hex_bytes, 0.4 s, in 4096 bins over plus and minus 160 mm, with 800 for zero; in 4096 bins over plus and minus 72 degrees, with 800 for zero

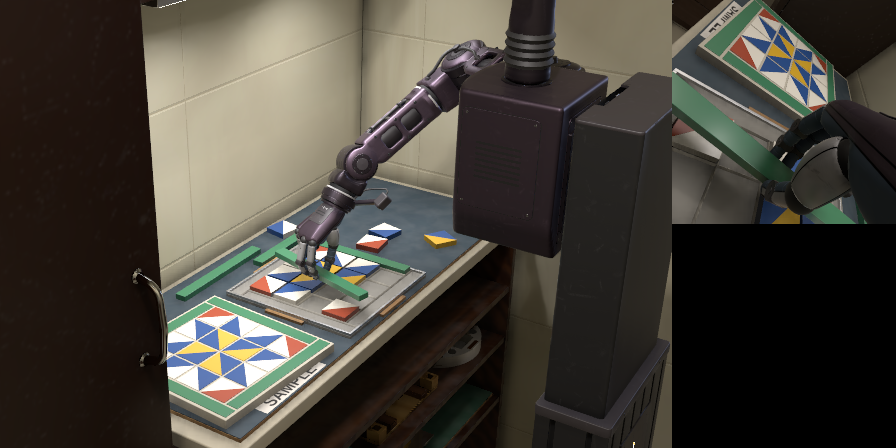R -22 864 1627, 0 100 0, -75 0 -66, 17, tips 12 24 104, 20 54 105, 5 54 105, -8 34 47, -18 35 43. Base. Camera 933, 0 43 90, 100 -1 0

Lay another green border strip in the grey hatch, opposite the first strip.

877AA38A17F78046ABF668008008008008008008008008007F48167F9800800800800800800
